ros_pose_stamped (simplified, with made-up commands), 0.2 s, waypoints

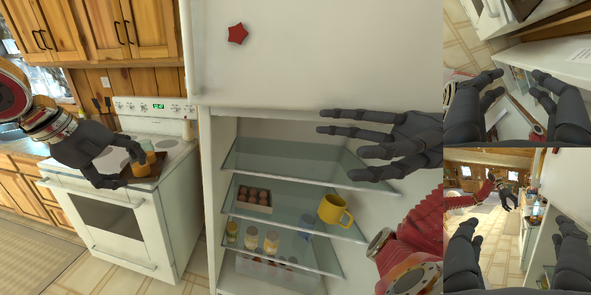R 225 -337 330, 70 71 -9, 72 -69 12, 126, tips 18 -74 147, 18 74 147, -18 74 147, -18 -74 147. L 515 -1 217, 33 -45 -83, 32 -78 54, 46, tips 18 31 146, 18 -31 147, -18 -31 147, -18 30 147. Camera 125 -47 420, 78 -46 -42, -50 -86 0
right_pose: {position: {x: 0.2254, y: -0.3368, z: 0.3303}, orientation: {x: -0.664, y: -0.326, z: -0.635, w: 0.223}}
right_gripper: {position: 0.1261}
right_thumb: {thumb_x: 0.0184, thumb_y: -0.0738, thumb_z: 0.1467}
right_index: {index_x: 0.0184, index_y: 0.0736, index_z: 0.1467}
right_middle: {middle_x: -0.0184, middle_y: 0.0736, middle_z: 0.1467}
right_ring: {ring_x: -0.0184, ring_y: -0.0736, ring_z: 0.1467}
left_pose: {position: {x: 0.5152, y: -0.0014, z: 0.2171}, orientation: {x: 0.935, y: 0.205, z: 0.118, w: 0.264}}
left_gripper: {position: 0.0460}
left_thumb: {thumb_x: 0.0184, thumb_y: 0.0315, thumb_z: 0.1461}
left_index: {index_x: 0.0184, index_y: -0.0305, index_z: 0.1470}
left_middle: {middle_x: -0.0184, middle_y: -0.0305, middle_z: 0.1469}
left_ring: {ring_x: -0.0184, ring_y: 0.0303, ring_z: 0.1469}

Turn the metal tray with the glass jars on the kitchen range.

right_pose: {position: {x: 0.2247, y: -0.3363, z: 0.3304}, orientation: {x: -0.664, y: -0.327, z: -0.635, w: 0.223}}
left_pose: {position: {x: 0.5457, y: -0.0115, z: 0.1994}, orientation: {x: 0.910, y: 0.319, z: 0.123, w: 0.232}}
left_gripper: {position: 0.0468}
left_index: {index_x: 0.0184, index_y: -0.0314, index_z: 0.1471}
left_middle: {middle_x: -0.0184, middle_y: -0.0314, middle_z: 0.1471}
left_ring: {ring_x: -0.0184, ring_y: 0.0311, ring_z: 0.1470}
